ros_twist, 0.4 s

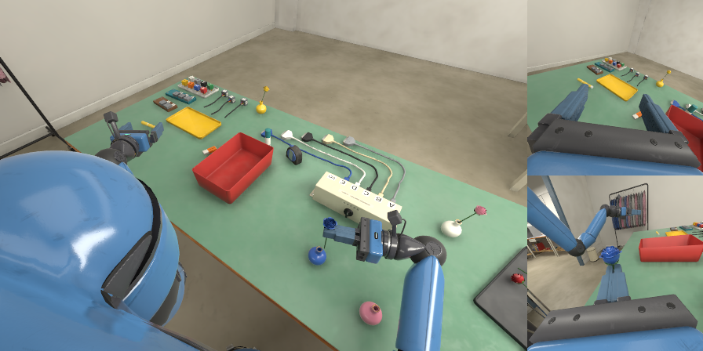R 456 106 180, -33 94 -7, 94 33 1, 1. L 410 755 249, 79 58 -22, 59 -81 0, 92. Base. Head 36 47. Camera 95 47 740, 55 40 -73, 59 -81 0

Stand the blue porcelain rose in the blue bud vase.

right_twist: {linear: {x: 0.011, y: 0.031, z: -0.034}, angular: {x: 0.01, y: 0.01, z: 0.06}}
right_gripper: {position: 0.000}
left_twist: {linear: {x: 0.000, y: 0.000, z: 0.000}, angular: {x: 0.00, y: 0.00, z: 0.00}}
left_gripper: {position: 0.092}
cmd_vel: {linear: {x: 0.000, y: 0.000}, angular: {z: 0.000}}
head: {pan: 0.00, tilt: 0.00}
